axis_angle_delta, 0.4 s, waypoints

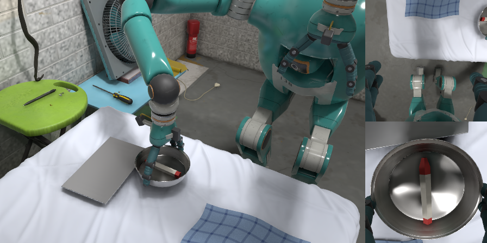R 565 -238 48, -1 1 -100, -100 0 1, 126, tips 0 -79 142, 12 81 142, -12 81 142. L 435 62 352, 0 0 -100, 0 -100 0, 126, tips 0 75 145, 12 -74 147, -12 -74 147. Camera 1195 126 718, -73 -36 -59, -48 87 6

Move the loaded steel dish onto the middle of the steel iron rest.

right position: 2.3 -5.8 0.9; rotation: -0.91 -0.37 -0.16 0.2; thumb: 0.0 3.2 0.8; index: 0.0 -2.5 0.8; middle: 0.0 -2.9 0.9
left position: 0.0 0.0 0.0
